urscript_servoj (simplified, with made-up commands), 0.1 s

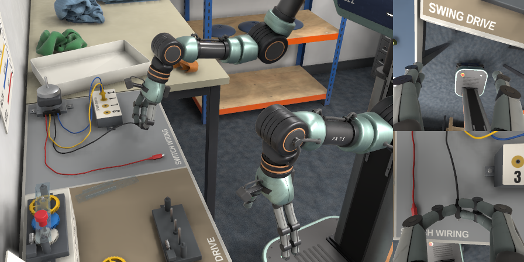R joints 15 11 87 10 -80 97, 589 -311 41, 38 -1 -92, -13 -99 -4, 4, tips 0 -12 130, 12 8 130, -12 10 131. L joints 18 -8 92 -8 -110 90, 505 189 67, 0 0 -100, 0 -100 0, 126, tips 0 75 145, 12 -74 147, -12 -74 147. Torso joints 767. Base. Camera 932 681 724, -39 -73 -56, -89 46 1
right: servoj([0.2695, 0.1917, 1.5119, 0.1825, -1.3885, 1.6971])
right: rq_move(247)
right: set_thumb([0.000, -0.012, 0.130])
right: set_index([0.012, 0.008, 0.130])
right: set_middle([-0.012, 0.010, 0.131])
left: servoj([0.3134, -0.1427, 1.6047, -0.1436, -1.9177, 1.5659])
left: rq_move(0)
left: set_thumb([0.000, 0.075, 0.145])
left: set_index([0.012, -0.074, 0.147])
left: set_middle([-0.012, -0.074, 0.147])
set_torso([0.767])
set_base([0.000, 0.000, 0.0000])

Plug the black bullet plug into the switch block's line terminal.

right: servoj([0.1105, 0.3174, 1.6281, 0.3375, -1.0591, 1.7136])
right: rq_move(255)
right: set_thumb([0.000, 0.003, 0.119])
right: set_index([0.012, -0.002, 0.124])
right: set_middle([-0.012, -0.003, 0.123])
left: servoj([0.3149, -0.1427, 1.6018, -0.1442, -1.9160, 1.5661])
set_base([0.000, 0.000, 0.0003])
